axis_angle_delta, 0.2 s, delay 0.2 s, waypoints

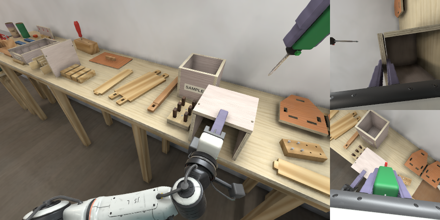R 501 -292 378, 37 0 -93, 0 -100 0, 42. L 490 -173 155, 87 -49 0, 0 0 -100, 12. Base. Head 0 43. Camera 153 1 496, 73 0 -68, 0 -100 0

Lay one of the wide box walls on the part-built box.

right position: -1.8 -6.5 -6.6; rotation: 0.02 1.00 0.01 7.9; gripper: 3.2
left position: 0.1 0.0 -0.8; rotation: 0.59 -0.53 0.60 0.6; gripper: 0.0
base: 0.0 0.0 0.0
head: 0.1 0.0
